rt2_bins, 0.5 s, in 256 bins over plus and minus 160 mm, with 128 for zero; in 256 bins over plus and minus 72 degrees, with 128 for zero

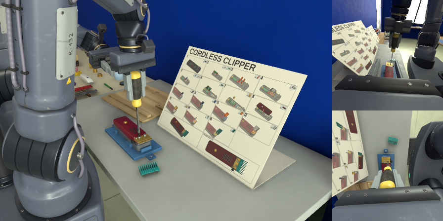R 325 -62 194, 0 0 -100, -100 -6 0, 29. L 355 103 214, 0 -97 -26, -100 0 0, 42. Base. Camera 17 -665 469, 50 74 -44, 82 -57 -3

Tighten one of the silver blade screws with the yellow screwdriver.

0 129 129 129 128 128 230 228 128 128 128 128 128 128 159 128 128 128
